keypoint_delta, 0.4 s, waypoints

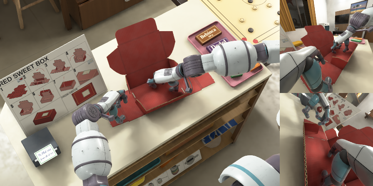R 121 1618 982, 0 100 10, -98 -2 22, 36, tips 23 19 139, 23 97 141, 8 54 93. L -54 1577 845, 50 87 5, -14 13 -98, 34, tips 23 -20 139, 23 -96 141, 9 -54 93. Base. Camera 1627, 1 86 51, 100 -1 0

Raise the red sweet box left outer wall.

R502520500499498499508500498t503499501i501495501 L495490516455513482481518465t500500500i500499500m500500500 B500500500
